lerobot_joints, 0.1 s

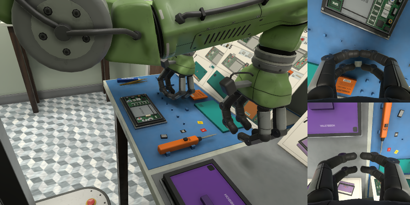R joints 10 -17 51 70 132 131 32, 456 -266 84, 0 0 -100, 0 100 0, 6, tips 18 -11 131, 18 11 131, -18 11 130, -18 -11 131. L joints -23 9 17 68 138 129 86, 445 23 14, -18 -1 -98, -33 94 5, 0, tips 19 7 130, 18 -5 130, -18 -15 130, -18 13 131. Torso joints 815. Base. Camera 147 -485 350, 36 77 -53, 92 -39 6
{"right_j1.pos": 10.3, "right_j2.pos": -16.9, "right_j3.pos": 50.7, "right_j4.pos": 70.0, "right_j5.pos": 132.5, "right_j6.pos": 130.9, "right_j7.pos": 32.2, "right_grip.pos": 5, "right_thumb_x.pos": 18.5, "right_thumb_y.pos": -11.0, "right_thumb_z.pos": 130.5, "right_index_x.pos": 18.4, "right_index_y.pos": 10.6, "right_index_z.pos": 130.7, "right_middle_x.pos": -18.4, "right_middle_y.pos": 11.1, "right_middle_z.pos": 130.4, "right_ring_x.pos": -18.4, "right_ring_y.pos": -11.2, "right_ring_z.pos": 130.5, "left_j1.pos": -22.9, "left_j2.pos": 9.3, "left_j3.pos": 16.8, "left_j4.pos": 67.7, "left_j5.pos": 138.2, "left_j6.pos": 129.0, "left_j7.pos": 86.5, "left_grip.pos": 0, "left_thumb_x.pos": 18.7, "left_thumb_y.pos": 7.4, "left_thumb_z.pos": 130.4, "left_index_x.pos": 18.4, "left_index_y.pos": -5.3, "left_index_z.pos": 130.2, "left_middle_x.pos": -18.4, "left_middle_y.pos": -15.3, "left_middle_z.pos": 130.3, "left_ring_x.pos": -18.4, "left_ring_y.pos": 13.3, "left_ring_z.pos": 130.8, "t1.pos": 815.1, "forward.pos": 0.0, "left.pos": 0.0, "turn_left.pos": 0.0}

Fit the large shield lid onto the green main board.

{"right_j1.pos": 10.3, "right_j2.pos": -17.0, "right_j3.pos": 50.8, "right_j4.pos": 70.2, "right_j5.pos": 132.4, "right_j6.pos": 130.9, "right_j7.pos": 32.2, "right_grip.pos": 5, "right_thumb_x.pos": 18.5, "right_thumb_y.pos": -11.1, "right_thumb_z.pos": 130.5, "right_index_x.pos": 18.4, "right_index_y.pos": 10.9, "right_index_z.pos": 130.9, "right_middle_x.pos": -18.4, "right_middle_y.pos": 11.1, "right_middle_z.pos": 131.1, "right_ring_x.pos": -18.4, "right_ring_y.pos": -11.3, "right_ring_z.pos": 130.5, "left_j1.pos": -25.3, "left_j2.pos": -1.5, "left_j3.pos": 22.5, "left_j4.pos": 76.0, "left_j5.pos": 132.9, "left_j6.pos": 135.7, "left_j7.pos": 76.5, "left_grip.pos": 0, "left_thumb_x.pos": 18.7, "left_thumb_y.pos": 5.7, "left_thumb_z.pos": 129.6, "left_index_x.pos": 18.4, "left_index_y.pos": -2.3, "left_index_z.pos": 128.7, "left_middle_x.pos": -18.4, "left_middle_y.pos": -11.5, "left_middle_z.pos": 128.6, "left_ring_x.pos": -18.4, "left_ring_y.pos": 9.5, "left_ring_z.pos": 129.1, "t1.pos": 815.1, "forward.pos": 0.1, "left.pos": 0.0, "turn_left.pos": 0.0}
